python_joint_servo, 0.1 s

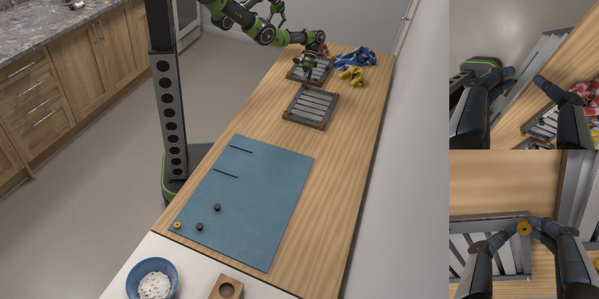R joints -23 44 36 -24 -111 -39, 615 -38 907, 1 0 -100, 50 86 1, 19, tips 0 -20 146, 12 16 146, -12 16 146. L joints 34 15 97 23 -79 146, 542 477 997, 0 -1 -100, 100 -4 0, 30, tips 0 24 145, 12 -23 146, -12 -23 147. Torso joints 737. Base. Camera 71 -1562 1904, 5 72 -69, 100 -7 0
right.servo_j([-0.406, 0.760, 0.623, -0.427, -1.931, -0.672])
right.gripper.move(0.019)
right.move_thumb(0.000, -0.020, 0.146)
right.move_index(0.012, 0.016, 0.146)
right.move_middle(-0.012, 0.016, 0.146)
left.servo_j([0.589, 0.264, 1.695, 0.401, -1.378, 2.556])
left.gripper.move(0.030)
left.move_thumb(0.000, 0.024, 0.145)
left.move_index(0.012, -0.023, 0.146)
left.move_middle(-0.012, -0.023, 0.147)
torso.move(0.737)
base.move(0.000, 0.000, 0.000)

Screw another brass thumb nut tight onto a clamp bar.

right.servo_j([-0.437, 0.647, 0.829, -0.612, -1.813, -1.100])
right.gripper.move(0.024)
right.move_thumb(0.000, -0.023, 0.146)
right.move_index(0.012, 0.020, 0.146)
right.move_middle(-0.012, 0.019, 0.146)
left.servo_j([0.589, 0.263, 1.700, 0.401, -1.380, 2.557])
left.move_thumb(0.000, 0.023, 0.145)
left.move_index(0.012, -0.022, 0.146)
